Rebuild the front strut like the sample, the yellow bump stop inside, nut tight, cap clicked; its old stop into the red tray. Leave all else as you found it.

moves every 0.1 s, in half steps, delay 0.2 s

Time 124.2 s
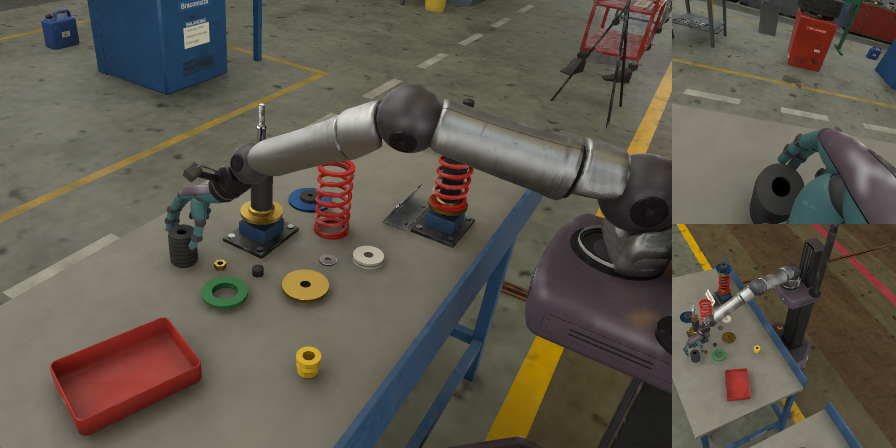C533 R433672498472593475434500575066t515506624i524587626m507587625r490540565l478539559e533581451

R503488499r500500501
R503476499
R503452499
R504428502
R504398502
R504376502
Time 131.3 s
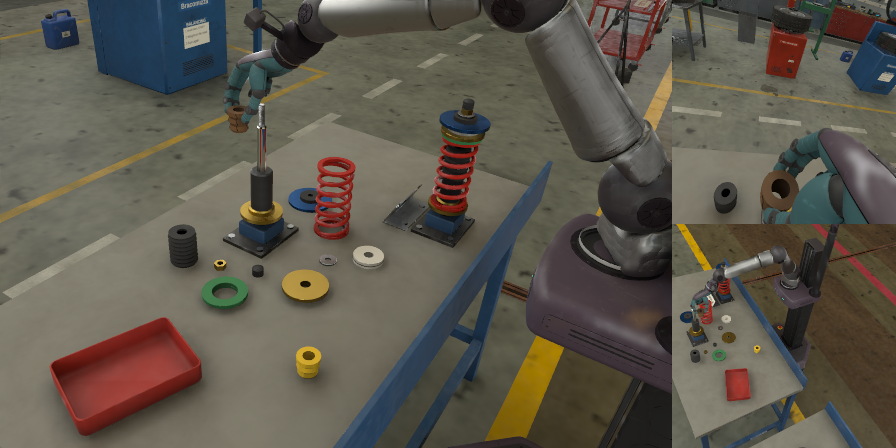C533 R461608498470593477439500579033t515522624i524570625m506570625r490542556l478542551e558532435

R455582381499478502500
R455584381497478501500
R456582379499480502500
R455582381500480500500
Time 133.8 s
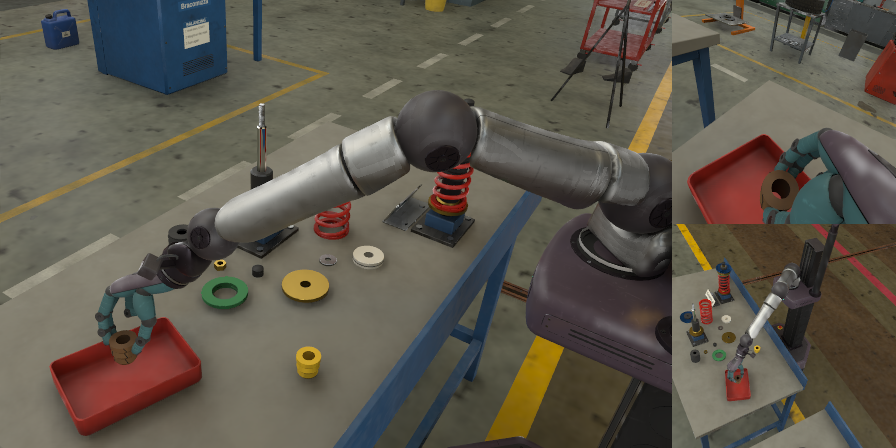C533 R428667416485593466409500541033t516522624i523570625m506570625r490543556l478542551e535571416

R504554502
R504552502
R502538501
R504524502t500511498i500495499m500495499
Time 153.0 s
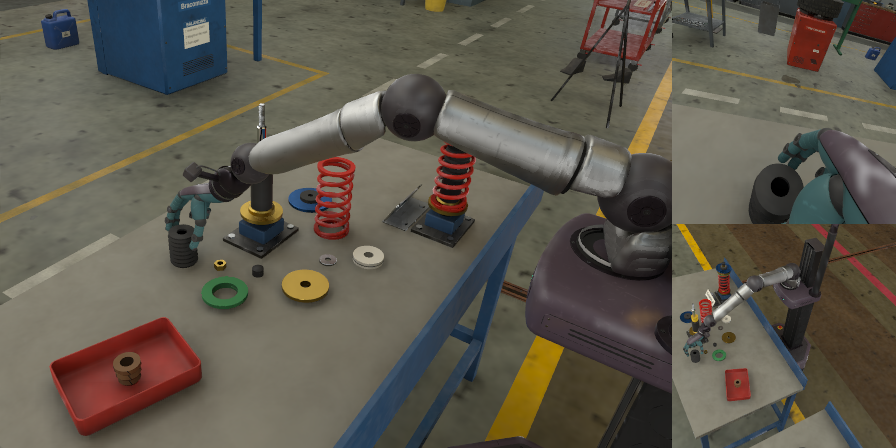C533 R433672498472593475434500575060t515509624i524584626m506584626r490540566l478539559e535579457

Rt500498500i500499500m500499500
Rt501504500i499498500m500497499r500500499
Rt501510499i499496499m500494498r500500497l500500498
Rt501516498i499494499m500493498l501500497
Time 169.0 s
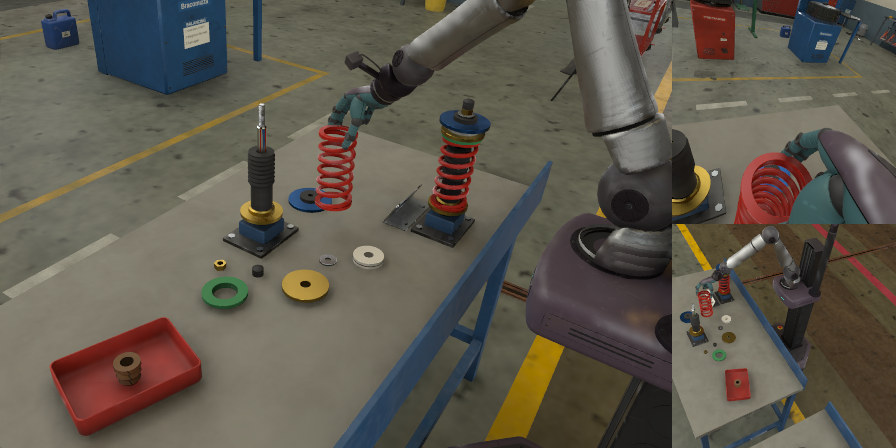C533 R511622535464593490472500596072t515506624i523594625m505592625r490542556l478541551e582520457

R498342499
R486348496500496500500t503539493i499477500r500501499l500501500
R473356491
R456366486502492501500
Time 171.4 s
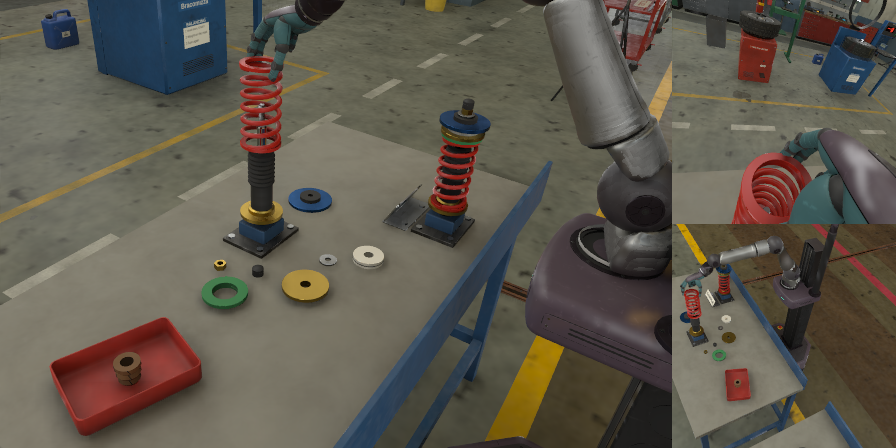C533 R472591524467593487452495588072t514506624i524594625m505592625r490543556l478542551e569525448

hold
hold
R506494502503500499500
R505496504503500497500
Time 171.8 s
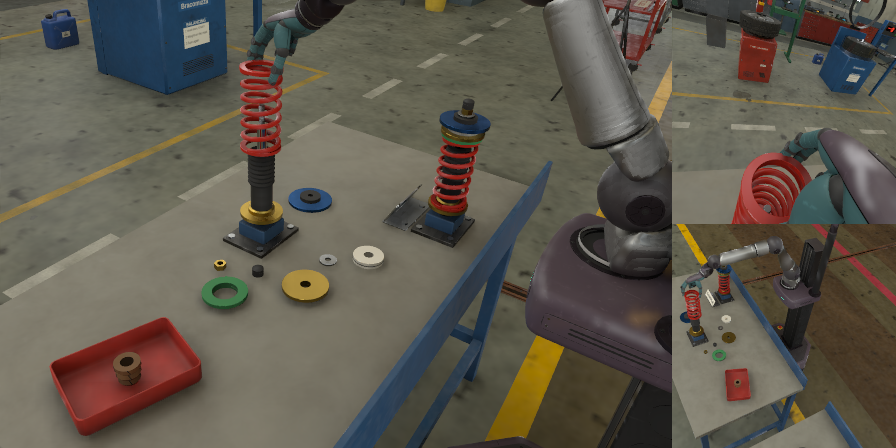C533 R472591524467593488452495588072t514506624i524594625m505592625r490543556l478542551e568526448

R504500506505500498500
R505502504503500497500
R503504503
R504506502
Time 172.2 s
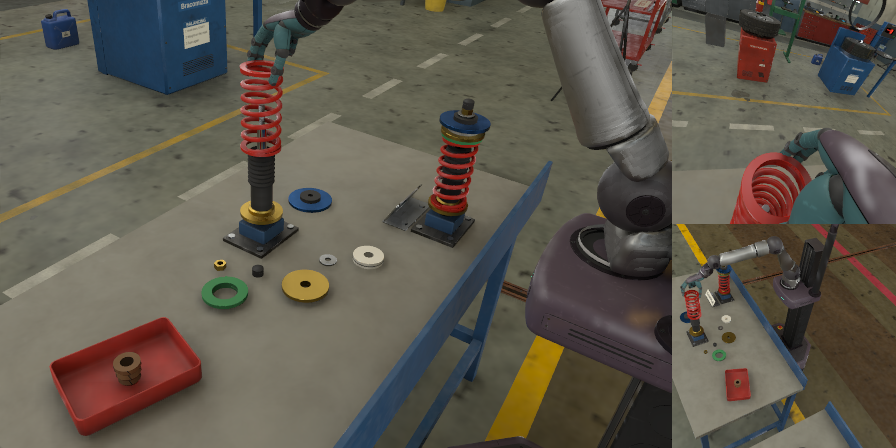C533 R472592524468594489452494587072t514506624i524593625m505592625r490543556l478542551e568526448

R504508500
R504508500
R504506500
R504504502
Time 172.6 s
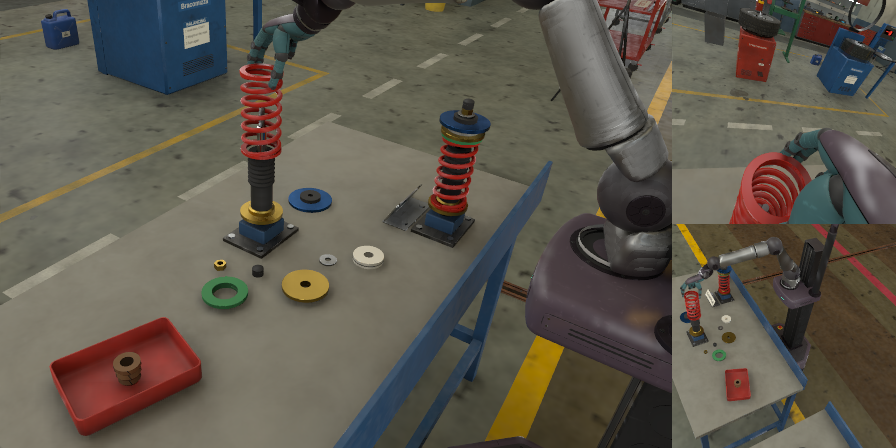C533 R472594525469594490452494587072t514506624i524594625m505591625r490543556l478542551e567527448

hold
hold
R504492500
Rt505539493i497476499m501481497
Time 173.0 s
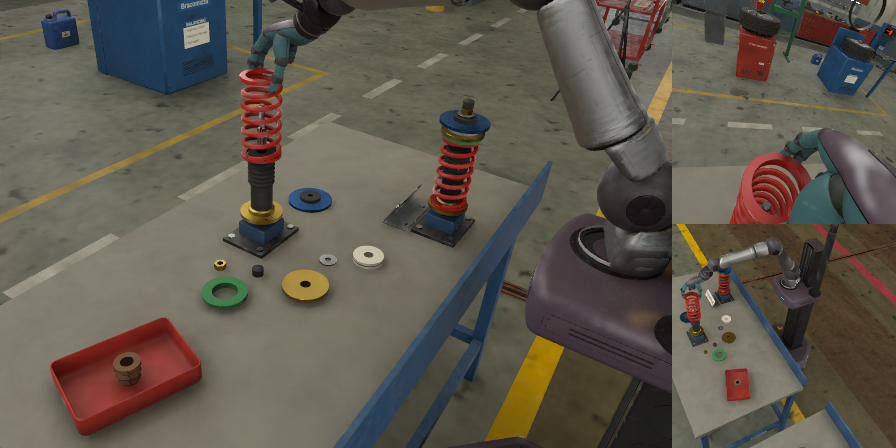C533 R472596525469594490452494587072t514506624i524594625m505591625r490543556l478542551e567527448

hold
hold
R504502500
R504516500
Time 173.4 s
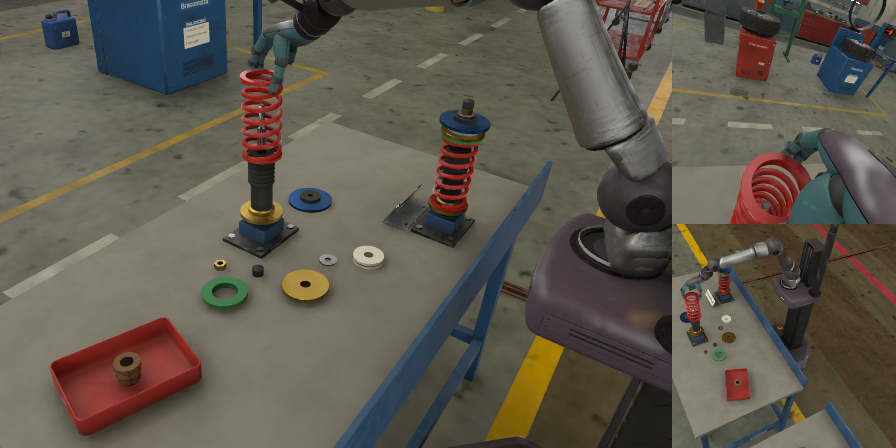C533 R472596525469594490452494587072t515506624i523594625m505591625r490543556l478542551e567527448

R504540500
R504560502
R504574502
R504582500
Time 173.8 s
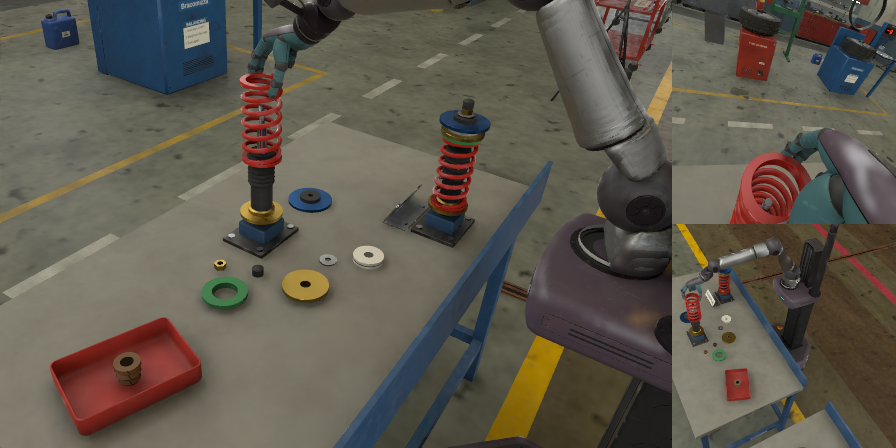C533 R472600524469594490452493587072t515506625i523594625m505591625r490543556l478542551e566528449

R504584500
R504584500
R504584500
R504578500t503539494i498476500
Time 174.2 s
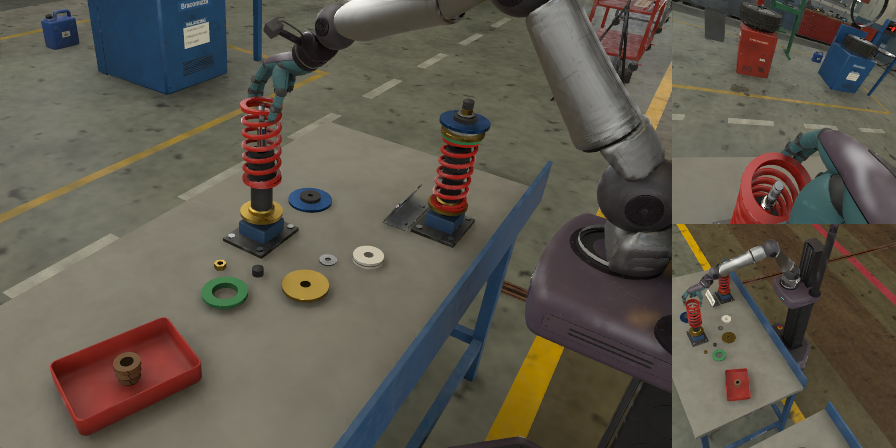C533 R472614525469594490452494587072t516506625i523594625m505591625r490543556l478542551e562531452

R504564500
R504548500
R504528502
R504514500
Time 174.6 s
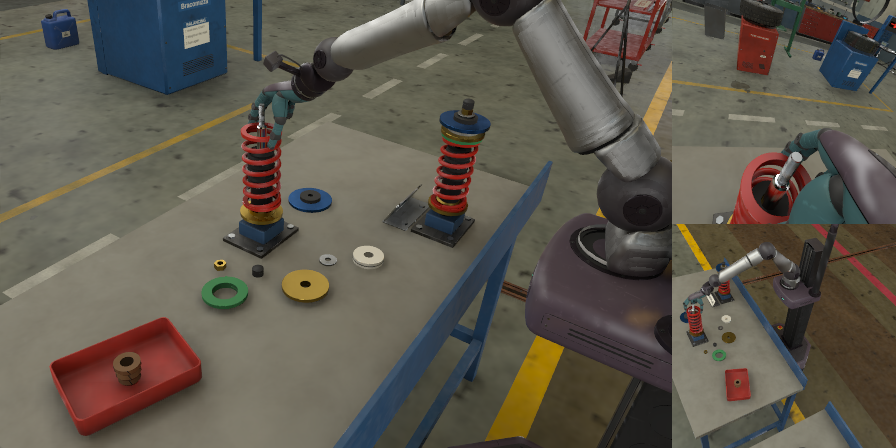C533 R472627525469594490452494587072t515505625i523594626m505591625r490543556l478542551e560535456

R504504500
hold
R502502501500500500500t502539493
hold
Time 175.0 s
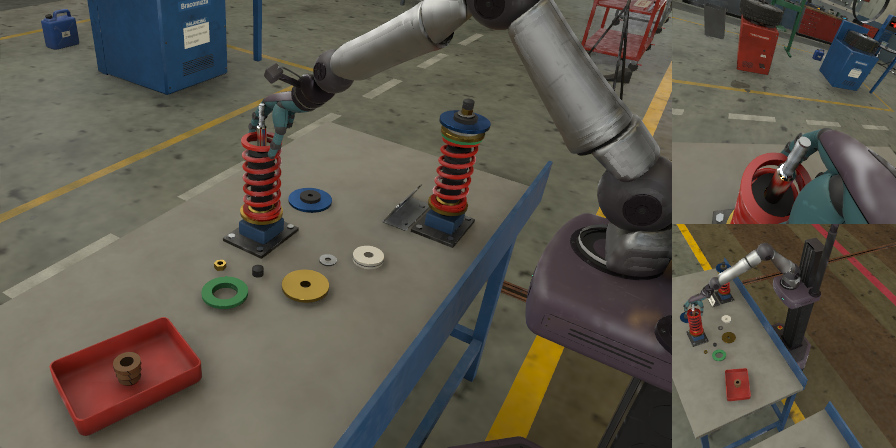C533 R472630525468594490452493587072t515505625i523593626m505591625r490543556l478542551e559536457

hold
R503500499
R504492500500500500500
hold
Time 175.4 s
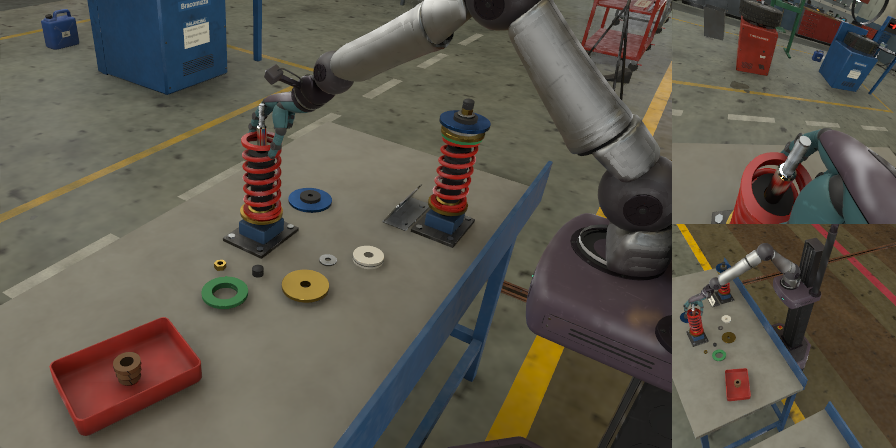C533 R472630525468594491452492587070t514507624i523593626m506591625r490543556l478542551e559536457

hold
hold
R504492500500500500500
hold
hold
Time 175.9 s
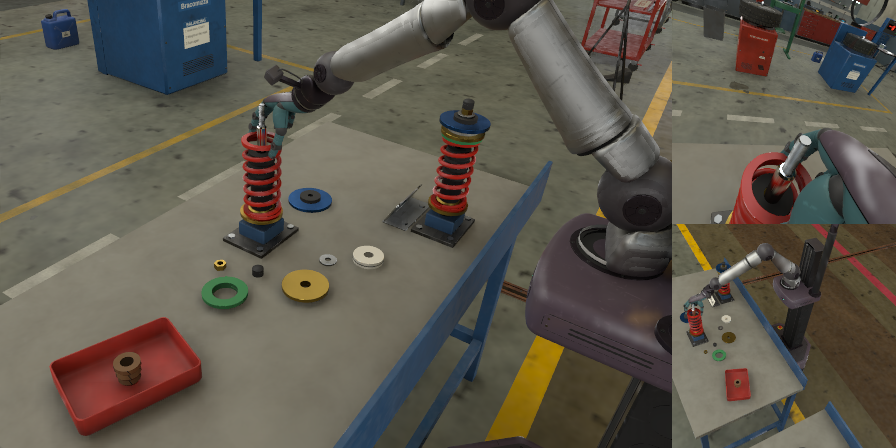C533 R472630525468594491452492587070t513507624i523593626m506591625r490543556l478542551e559536456

hold
Rt505536495m501483498
R502498501t502517500i499489501m501492500
Rt500499500i500501500m500501500
Rt500498500i500502500m500502500
Rt500497500i500505500m500504500
Rt501487499i500511499m500512500r500498502l501499502
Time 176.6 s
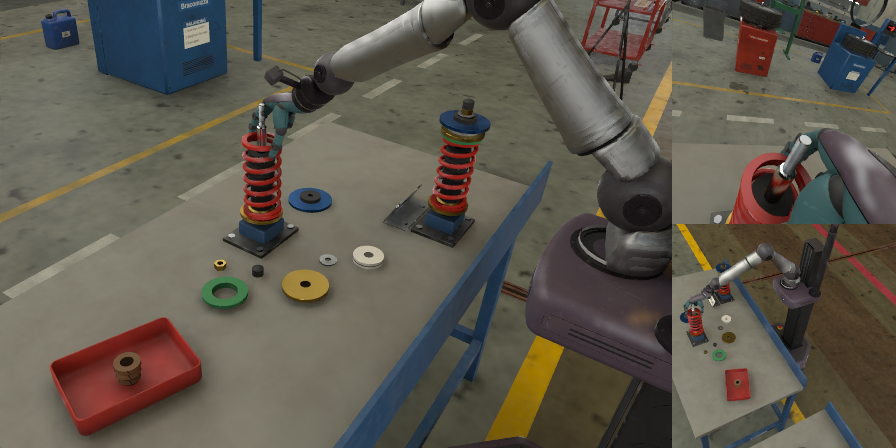C533 R472630525468594492452491587074t513504624i524594626m506592625r490543556l478542551e559536456

Rt502481497i500509499m500514500r500499504l500499503
Rt503483496i500506499r500498507l501498505
Rt502494499r500499506l500499504
Rt501502501m501501500r500499503l500500503
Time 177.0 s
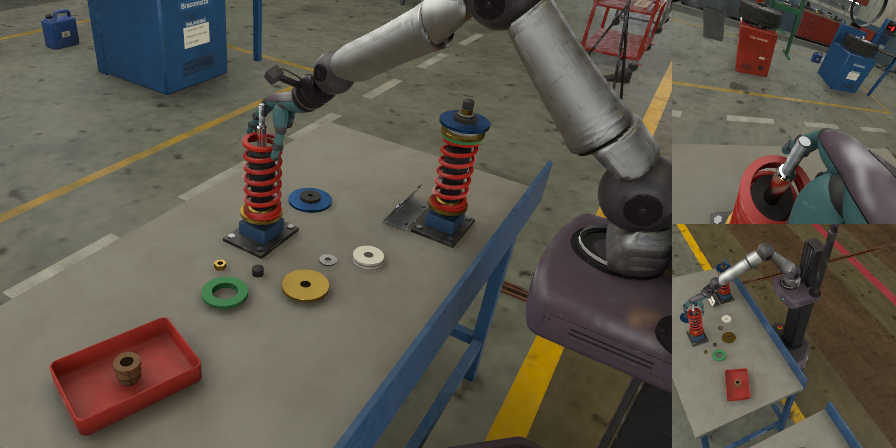C533 R472630525468594492452492587096t514488623i524605625m506604625r490542558l478541553e559536456

Rr500500502l501499503
Rr500500502l501499503
hold
Rr500500502
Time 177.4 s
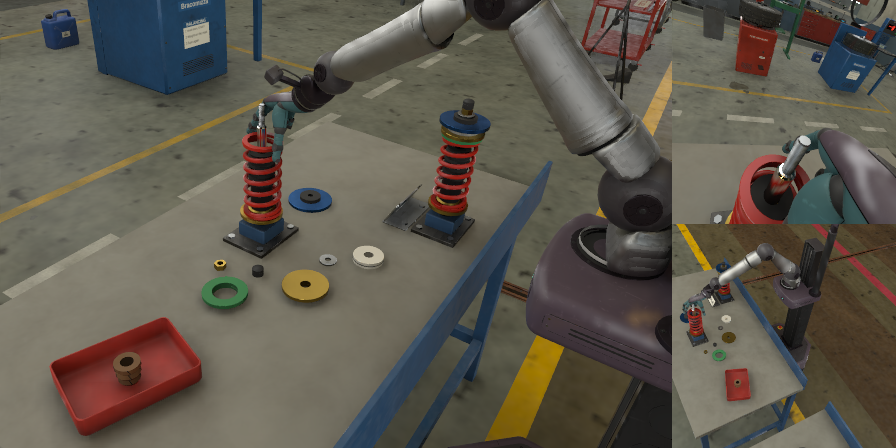C533 R472630525468594491452492587096t515487623i524604625m507607625r490541563l478540558e559536457

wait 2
R503492499
R501482498498500499500
R501456498
R501428498
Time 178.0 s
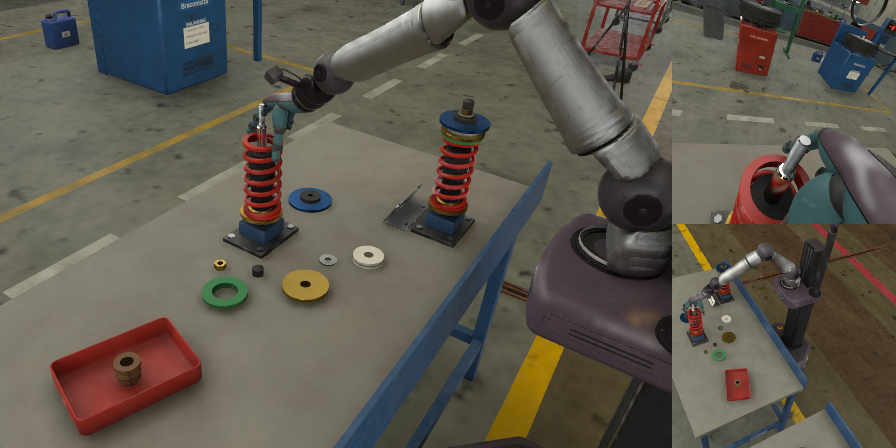C533 R472629525468594491452492587096t515487623i524604625m507607625r490541566l479539560e559536456

R503396499
R503376499500498500500
R501378492499494497500
R496398479500490496500
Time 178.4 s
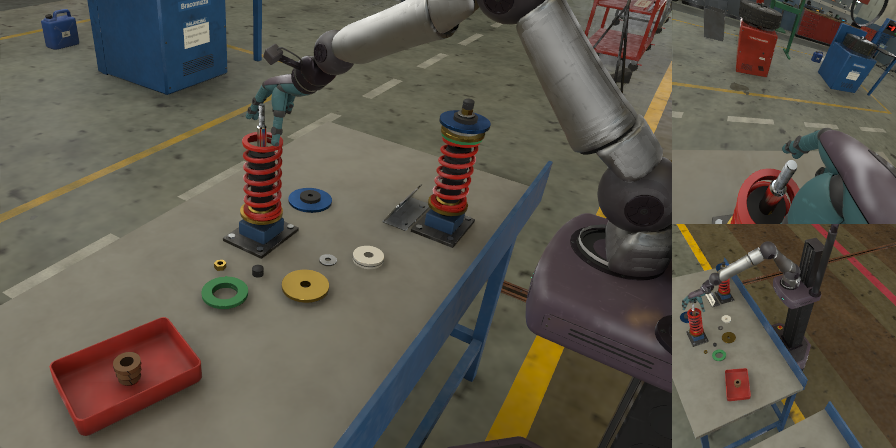C533 R472616524468594491452493587096t515487623i524604625m507607625r490541566l479539560e562531452

R491440459501482492500
R485484437504474491500
R480528415505464487500
R475562400508458486500
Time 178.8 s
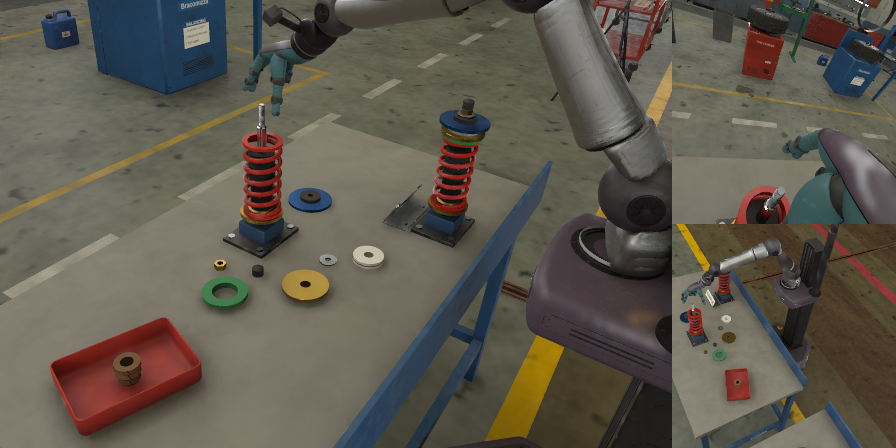C533 R471604519473596489445494583096t515487623i524604625m507607625r490541566l479539560e566528449

R472582392509454484500
R472590388512454483500
R471594385512452483500
R471592383513452486500
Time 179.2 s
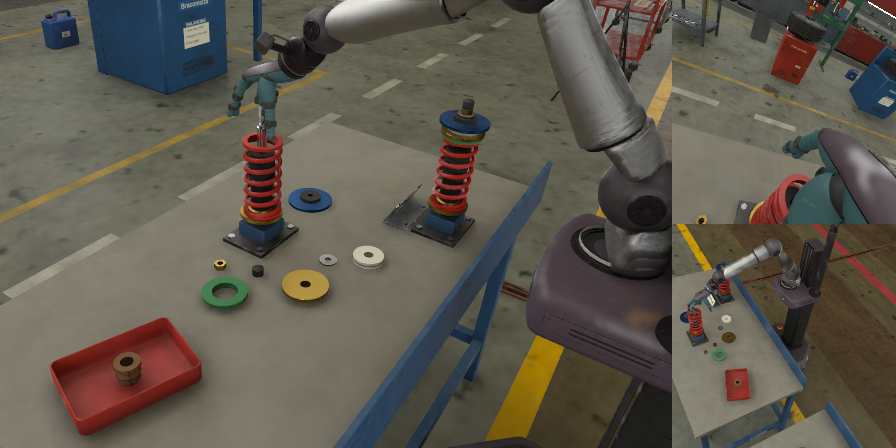C533 R466615503484598488427496568096t515487623i524604625m507607625r490541566l479539560e564529449

R471594383514452487500
R472594386514452487500
R476598394514456488500
R479604406513460490500
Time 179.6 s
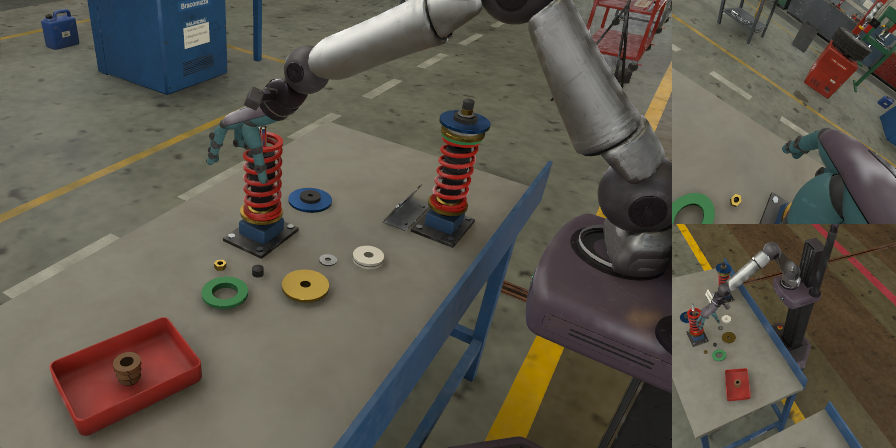C533 R462630485494600493411498546096t515487623i524604625m507607625r490541566l479539560e559533447

R486614426511470494500
R490624446508478497500
R494634467
R500638485
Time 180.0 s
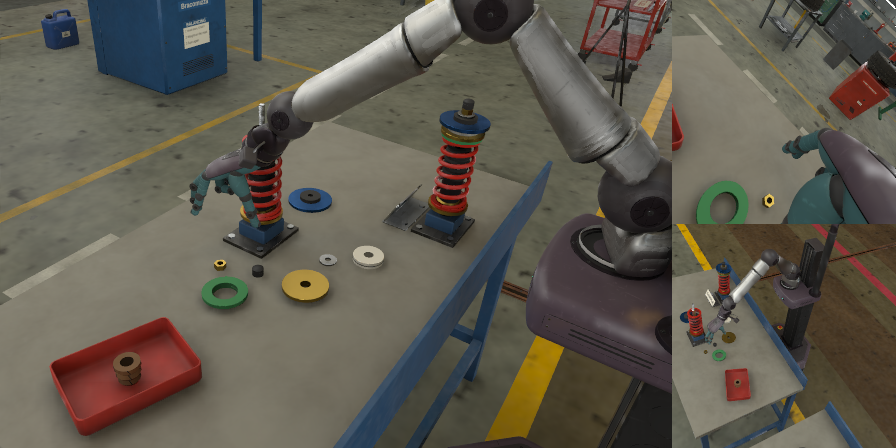C533 R459648472500600499404500529096t515487623i524604625m507607625r490541566l479539560e552540446

R502628496500498500500
R503612499
R503584499
R504558500
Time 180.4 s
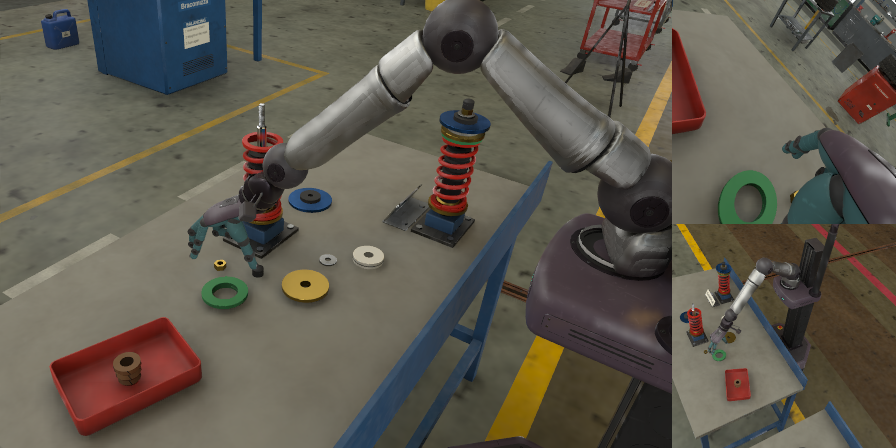C533 R458669470500600500403501526096t515487623i524604625m507607625r490541566l479539560e544552450

R502530501
hold
R502502501
hold
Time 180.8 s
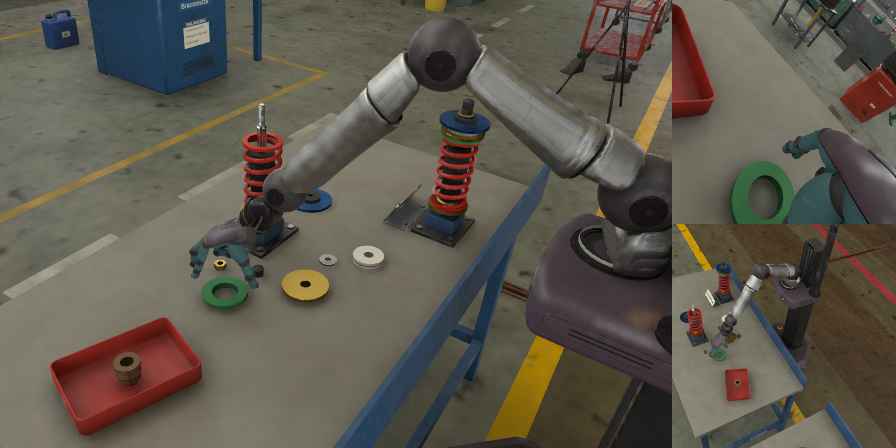C533 R458676470500600500403500526096t515487623i524604625m507607625r490541566l479539560e541557451

hold
R504506502
R502514501
R502524501
R502532501
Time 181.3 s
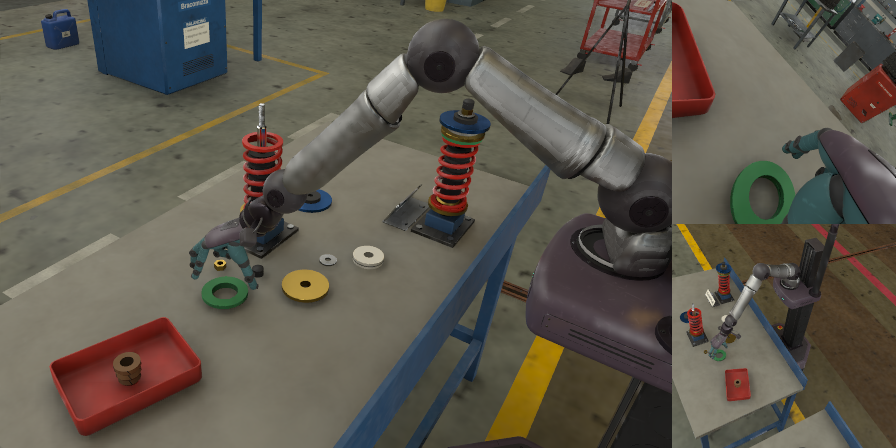C533 R458677470500600500403500526096t515487623i524604625m507607625r490541566l479539560e541558452

R502534501
R502532501
R502524501
R502516501
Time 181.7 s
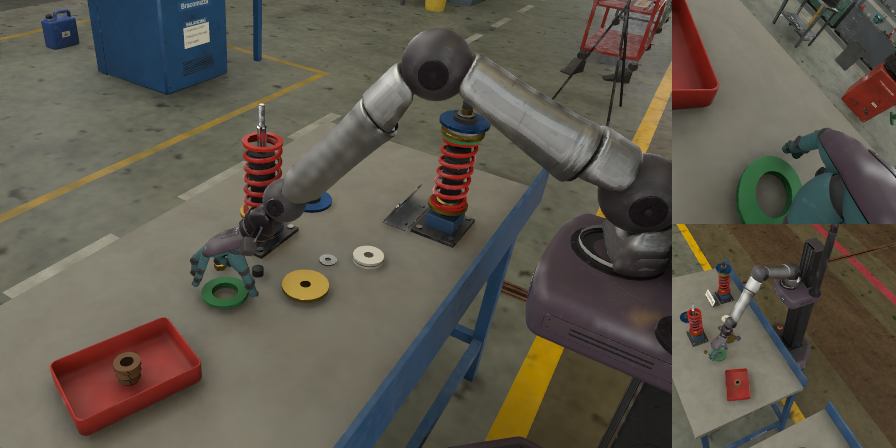C533 R458683470500600500403500526096t515487623i524604625m507607625r490541566l479539560e540562452

hold
hold
hold
Rt500506501i500494500m500494500
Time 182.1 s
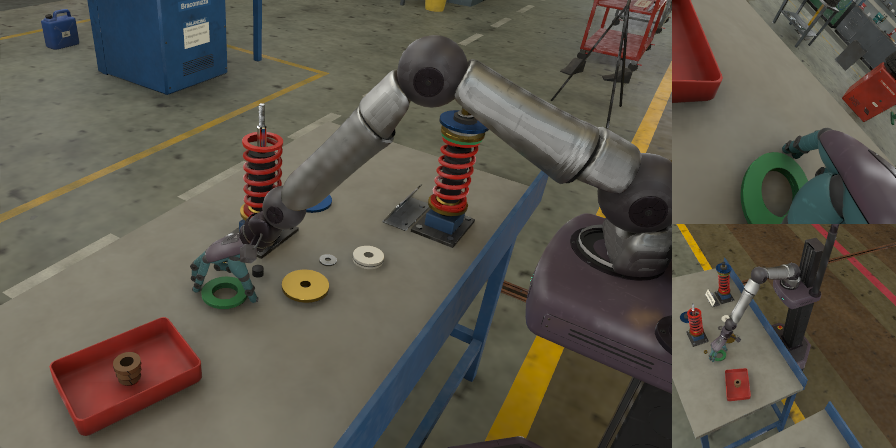C533 R458685470500600500403500526096t515487623i524604625m507607625r490541566l479539560e539564453

Rt500512501i500488500m500487500
Ri500488500
Rt500512500i500490500m500488500
Rt500502501i500499500m500501500
Rt500508502i500497501m500499500r500500498l500500498
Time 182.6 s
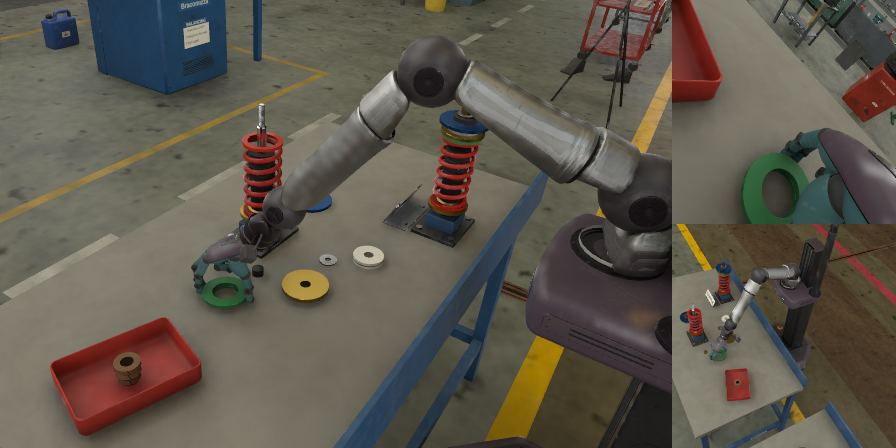C533 R458685470500600500403500526084t515496624i524595625m507596625r490541566l479539560e539564453

Rt500514503i499494501m500496500r500500497l501500497
Ri499492501
Rt501515501i499489501m500492500r500500497l501501497
Rr500500497
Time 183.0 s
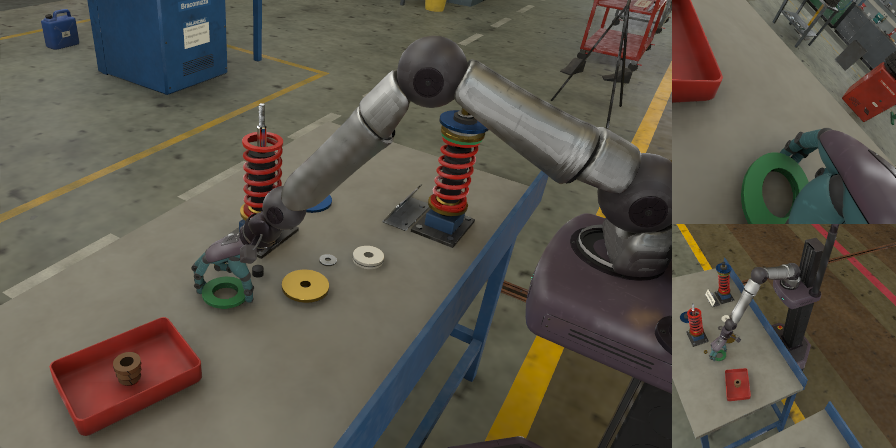C533 R458685470500600500403500526083t515498625i524595625m507596625r490540563l479539557e539564453

Rl500500498
Ri499490501r500500497l500500498
hold
Rr500501497l500501498
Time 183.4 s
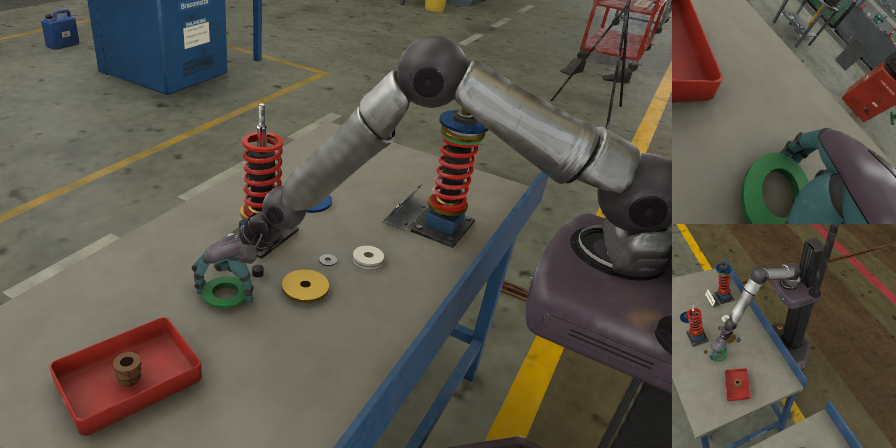C533 R458685470500600500403500526082t515497624i524594625m507595625r490540560l479540554e539564453

hold
R504496502
R504488502r500501498l500501498
R504474502
R502448501
R502422501
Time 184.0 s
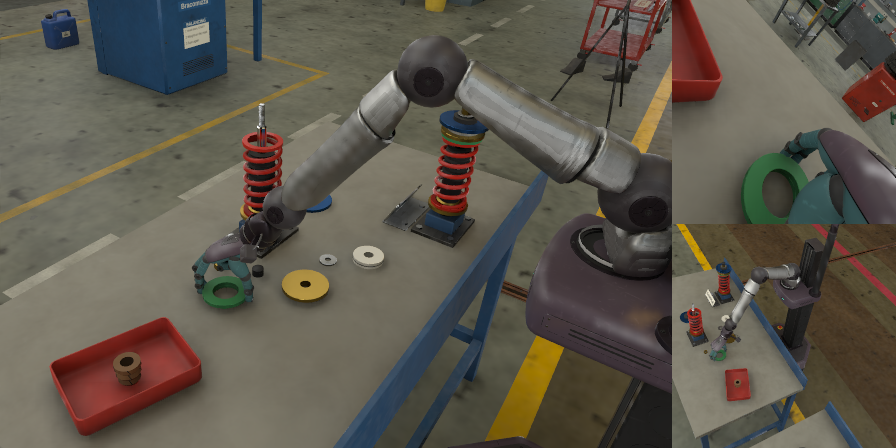C533 R458684471500600500403500526082t515497624i524594625m507595625r490542557l478541552e539563453

R502392501
R502370501
R503356499
R503348499
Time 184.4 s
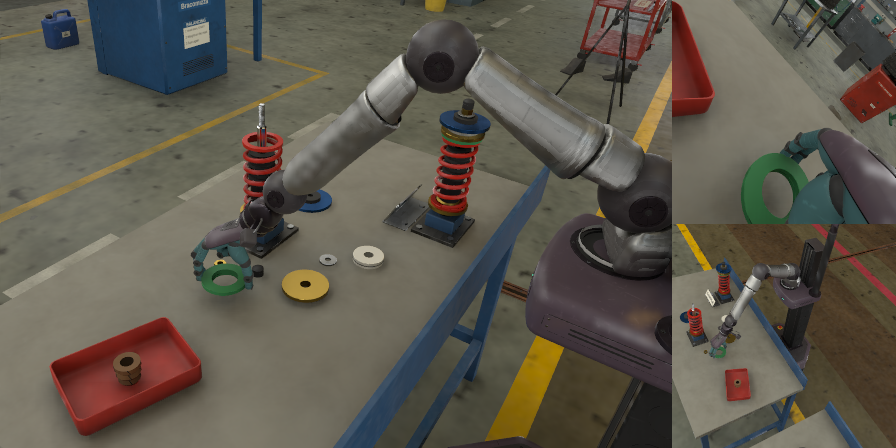C533 R458672471500600500403500526082t515497624i524594625m507595625r490542556l478542551e544553450

R504346502t502516502r499501500
R504344502
R503346503e554434471
R504348506e551442472
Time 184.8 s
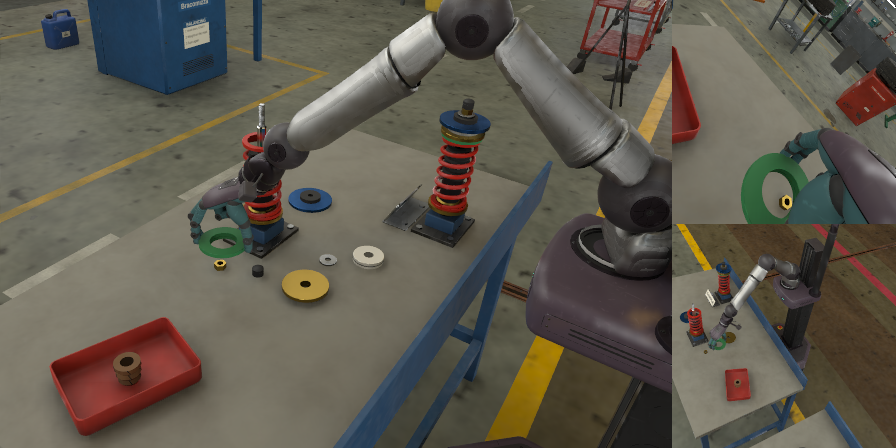C533 R458649471500600500403500526082t516497625i524594625m507595625r490542556l478542551e552539446

R507358518500502500500
R510370537500506500500
R517390566500512500500
R524408593500516500500
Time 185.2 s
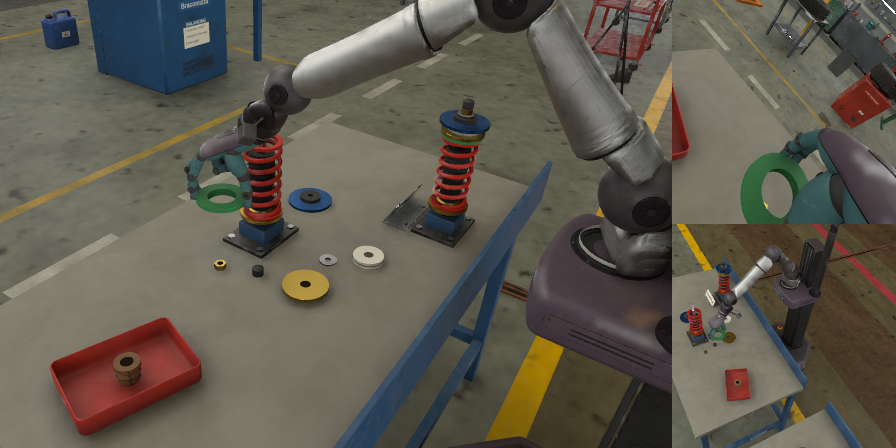C533 R459626472500600500404500526082t516497625i524594625m507595625r490543556l478542551e561531443

R529424615500520500500
R532432629500522500500
R534438634500522500500t500515501
R535442637500524500500
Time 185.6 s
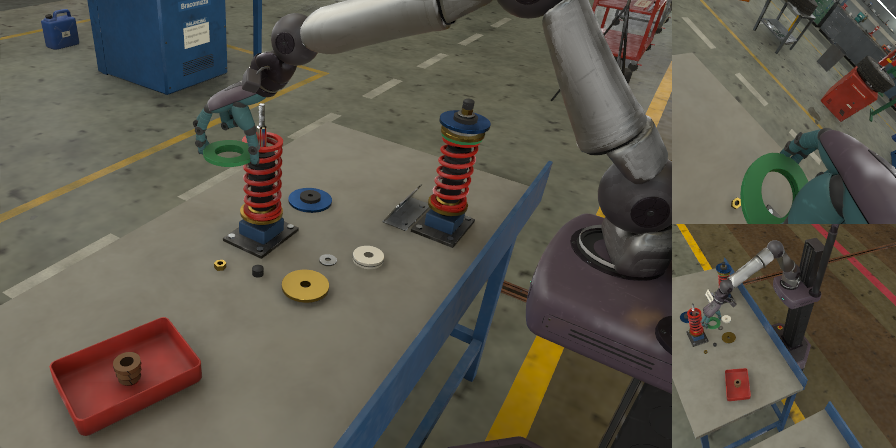C533 R462612486500600500406500535082t516497625i524594625m507595625r490543556l478542551e565528446

R535446637500524500500
R532454633500522500500
R530474617500520500500
R526504598500516500500
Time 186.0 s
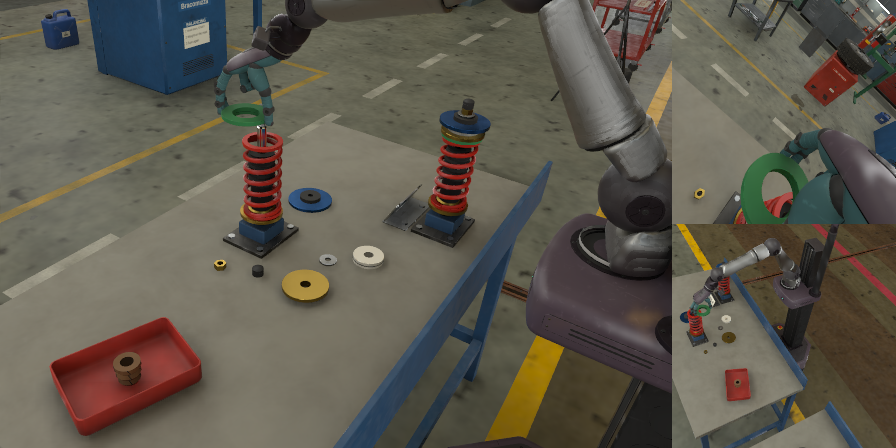C533 R467603507500600500411500546082t516497625i524594625m507595625r490543556l478542551e565529453

R520546570500512500500
R513580545502508501500
R508598523
R505598509
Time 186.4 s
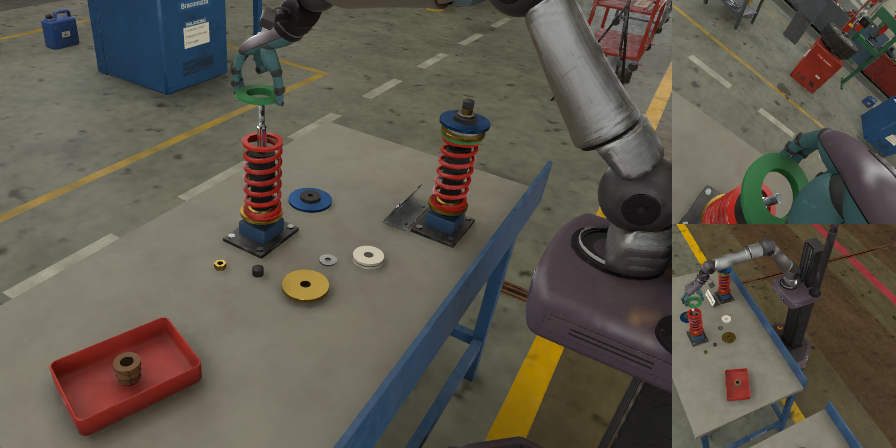C533 R470604522500600499416501554082t516497625i524594625m507595625r490543556l478542551e563533459

R504580502
R504558500
R503532499
hold
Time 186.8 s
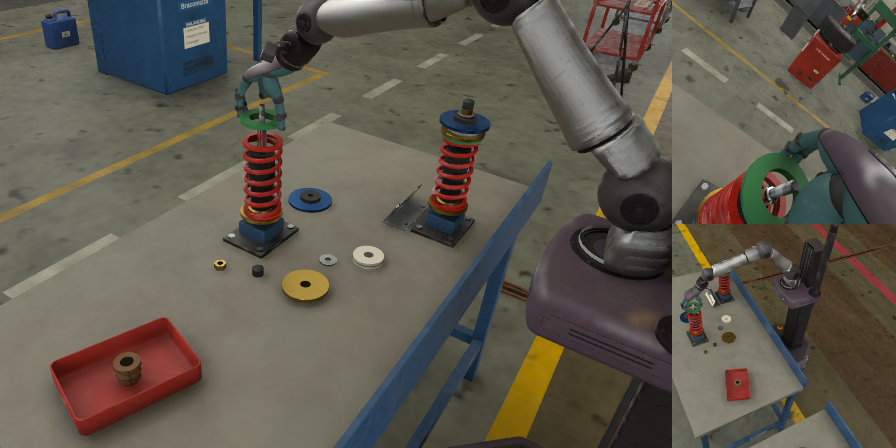C533 R470619524500600500416500555082t516497625i524594625m507595625r490543556l478542551e561536461

R502502501
hold
hold
R504500500
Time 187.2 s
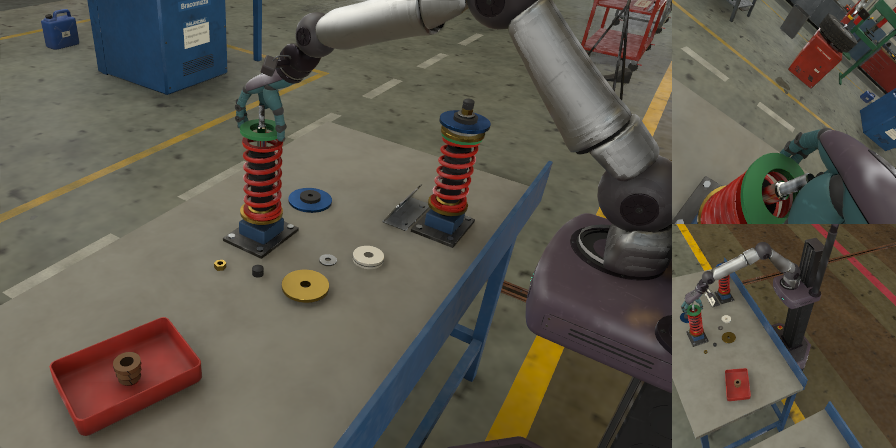C533 R470622524500600500416500555082t516497625i524594625m507595625r490543556l478542551e560537461

R504502500
R505508498
R505512498t499515501
R503518497
R503522499
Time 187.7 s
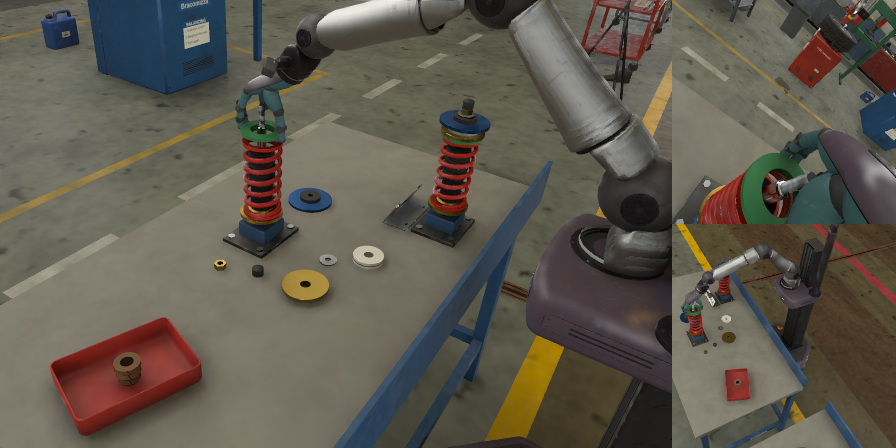C533 R471623524500600500416500555082t516497625i524594625m507595625r490543556l478542551e560537461

R503520499
R502514501
hold
R500502500
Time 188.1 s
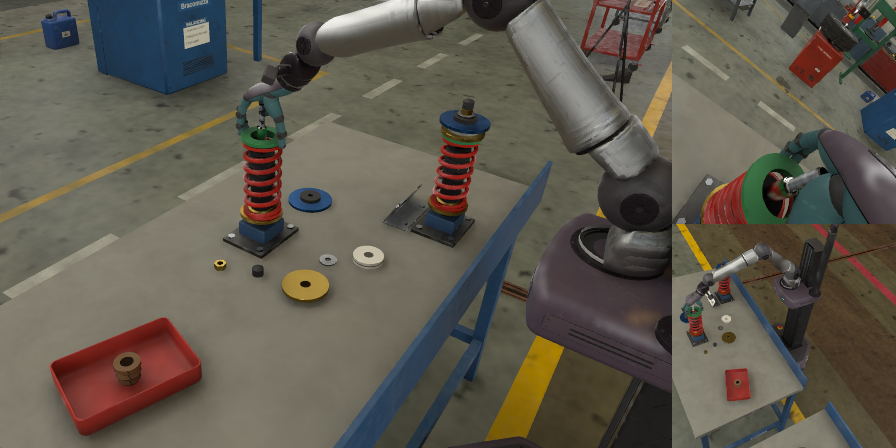C533 R471626524500600500416500555082t515497624i524594625m507595625r490543556l478542551e560538462

hold
R500500500498500499500
Rt502515501i498491500
hold
hold
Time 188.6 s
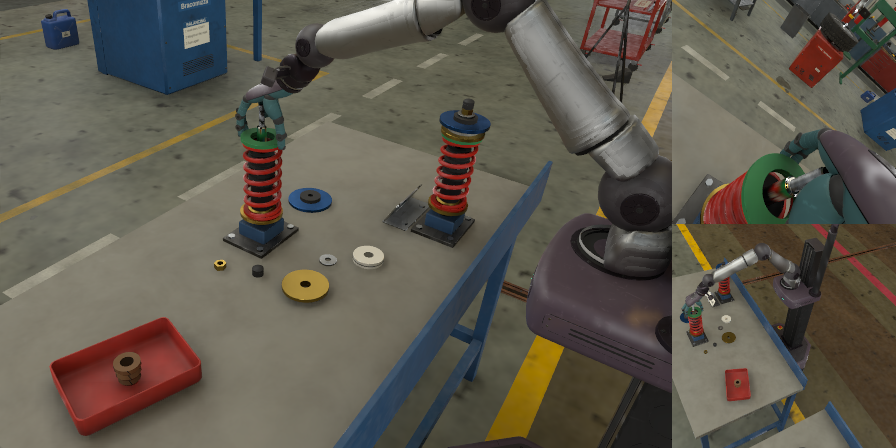C533 R470627524500600500416500555082t515497624i524593625m506594625r490543556l478542551e559538462

hold
Rt500512502i499494501m501496500
Rt500504500i500498500m500499500
Rt500499500i500501500m500501500
Rt500497500i500503500m500503500
Rt500495500i500505500m500505500
Rt500492498i500507500m500510500r500500503l500499504
Rt500496499m500507500r500499504l500499503
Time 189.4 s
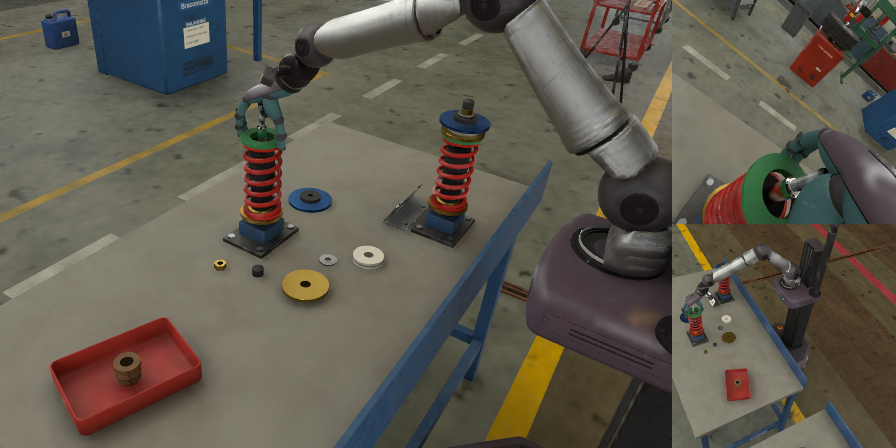C533 R470627524500600500416501555088t515494624i523596625m506597625r490543556l478542551e559538462

Rt500499500i500505500r500498507l501498506
Rr500499504l501500503
Rr500501504l500500503
Rr500500502l500500502
